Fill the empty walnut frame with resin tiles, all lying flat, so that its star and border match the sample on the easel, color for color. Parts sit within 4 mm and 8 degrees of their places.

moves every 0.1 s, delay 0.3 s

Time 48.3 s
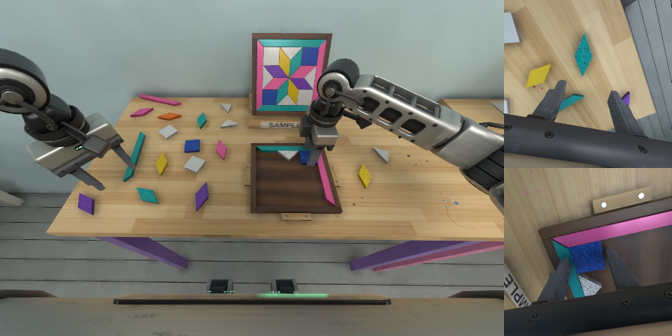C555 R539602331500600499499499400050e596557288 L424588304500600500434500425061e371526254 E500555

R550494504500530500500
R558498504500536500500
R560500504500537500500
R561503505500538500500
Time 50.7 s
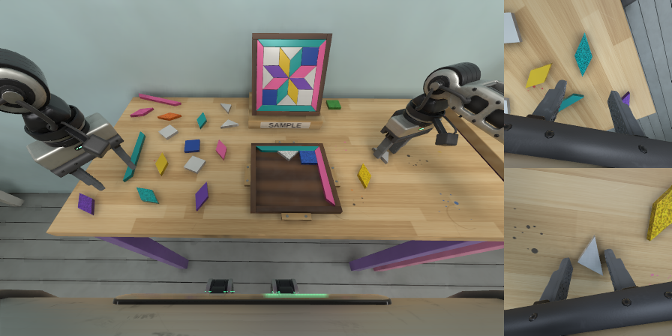C555 R596606335500600500406500467047e617551266 L424588304500600500434500425061e371526254 E500555

R500499500
hold
hold
R500500500
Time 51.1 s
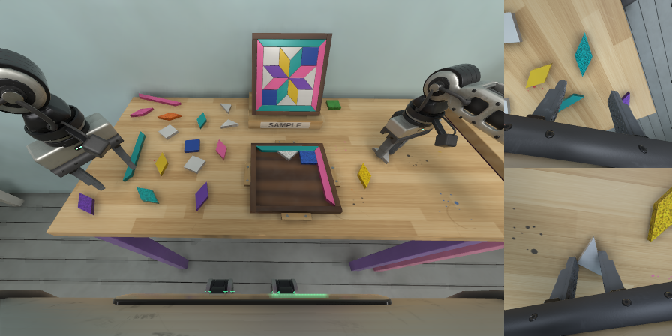C555 R596606335500600500406500467029e618551266 L424588304500600500434500425061e371526254 E500555

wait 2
R500494500
R499487499500499500500
R495481498500493500500
R489481496499485500500
R480486494499471500500
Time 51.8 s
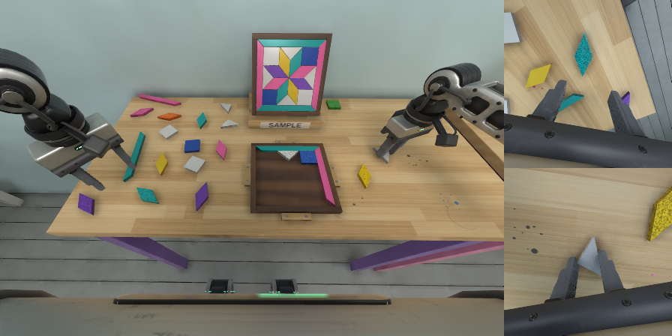C555 R596604335500600501406500467029e618550265 L424588304500600500434500425061e371526254 E500555

R471493491500459500500
R467497489500453500500
R465499489500451500500
R465500489500450501500
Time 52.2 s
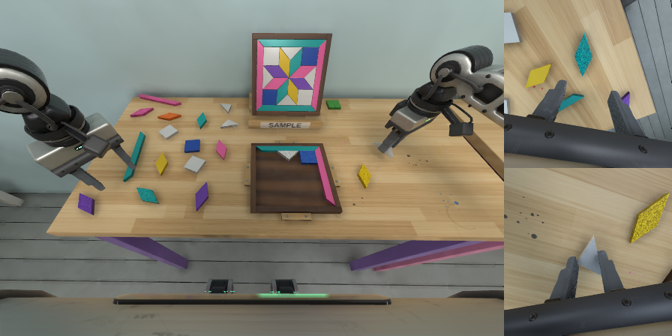C555 R590598333500600500422500438029e618549266 L424588304500600500434500425061e371526254 E500555

R465500488499449501500
R465500488499449500500
R465500489500450500500
R465500489500450500500
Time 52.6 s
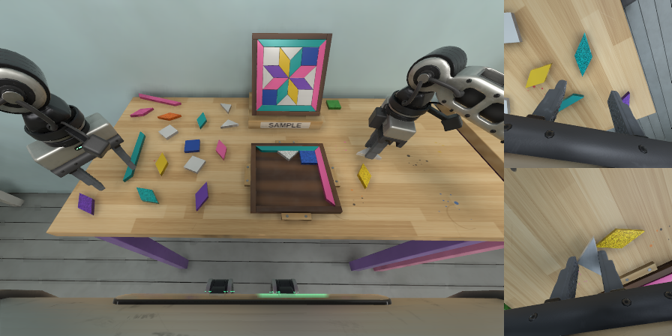C555 R576597328500600501475501403029e616549268 L424588304500600500434500425061e371526254 E500555

R465501488500449500500
R465503488499449501500
R465504489499450501500
R468506490500454500500
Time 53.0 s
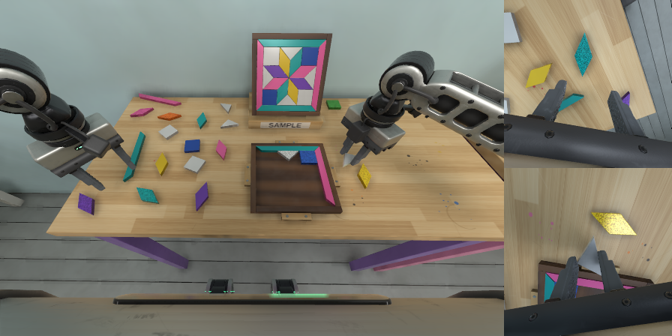C555 R559597323500600500558500419029e611552275 L424588304500600500434500425061e371526254 E500555

R472507491500460500500
R481505494500472501500
R490502496500485501500
R496501498500494500500
